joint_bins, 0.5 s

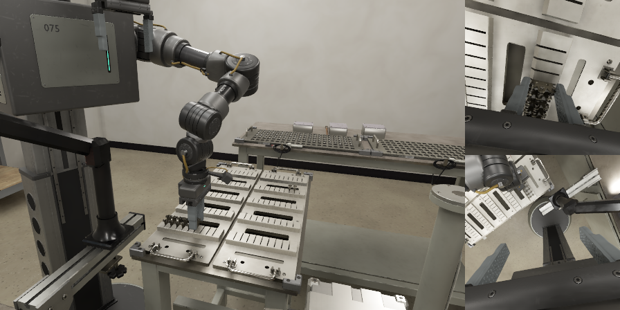R joints 138 1 -87 114 -68 44 -147, 317 20 501, 0 0 -100, 0 -100 0, 110. L joints 78 13 -113 98 -66 -15 15, 443 107 48, 0 0 -100, 36 -93 0, 39. Torso joints 825. Base. Camera 964 -421 479, -57 76 -31, 79 61 2

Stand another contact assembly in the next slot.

128 128 128 128 128 128 128 255 126 128 127 125 130 127 126 0 128 128 128 128
